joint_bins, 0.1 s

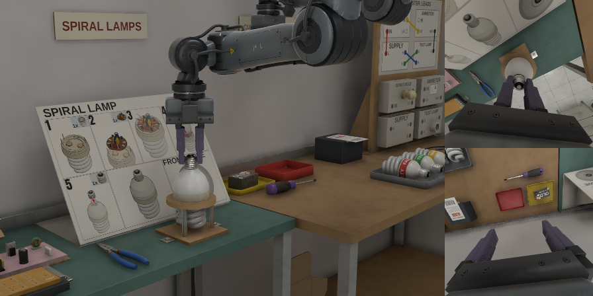R joints 33 -4 5 72 -22 -106 19, 603 -218 339, 0 0 -100, 0 100 0, 94. L joints 2 -3 -8 86 71 -87 77, 400 248 164, 0 0 -100, -65 -76 0, 26. Torso joints 786. Base. Camera -459 988 415, 70 -68 -20, -70 -72 0

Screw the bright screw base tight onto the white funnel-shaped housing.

128 128 128 128 128 128 128 255 127 128 129 128 123 128 123 47 128 128 128 128
